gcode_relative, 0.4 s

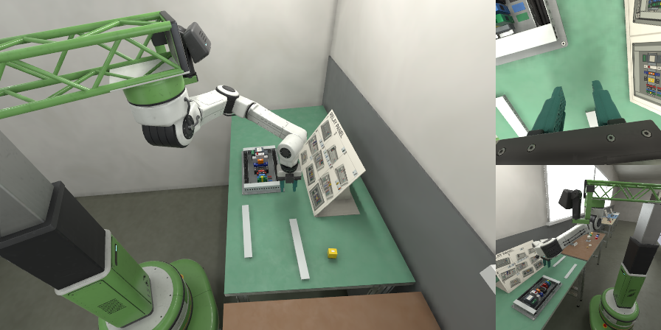R 707 -15 94, 0 0 -100, 90 -43 0, 41. Base. Camera 336 -599 877, 24 69 -68, 91 -40 -9

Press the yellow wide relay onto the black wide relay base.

G91 G1 X3.9 Y-97.7 Z-1.8 A0.1 B0.1 C-1.4 S40.7
